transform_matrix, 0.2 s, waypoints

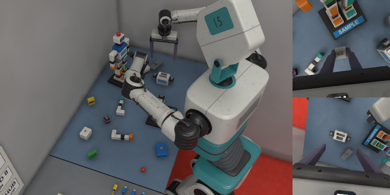R 540 -237 179, 1 -3 -100, 85 53 -1, 112. L 581 -45 54, 21 -3 -98, -18 -98 0, 40. Base. Camera -293 857 1389, 43 -50 -75, -75 -66 1
right matrix: -0.527 0.850 0.012 0.540 0.849 0.527 -0.029 -0.237 -0.031 -0.005 -1.000 0.179; gripper: 0.112
left matrix: 0.960 -0.180 0.214 0.581 -0.176 -0.984 -0.035 -0.045 0.217 -0.004 -0.976 0.054; gripper: 0.040
base: 0.000 0.000 0.000

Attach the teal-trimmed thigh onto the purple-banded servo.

right matrix: -0.652 0.757 0.035 0.554 0.756 0.653 -0.045 -0.246 -0.057 -0.003 -0.998 0.163
left matrix: 0.926 -0.323 0.195 0.560 -0.317 -0.946 -0.065 -0.038 0.205 -0.002 -0.979 0.084; gripper: 0.030
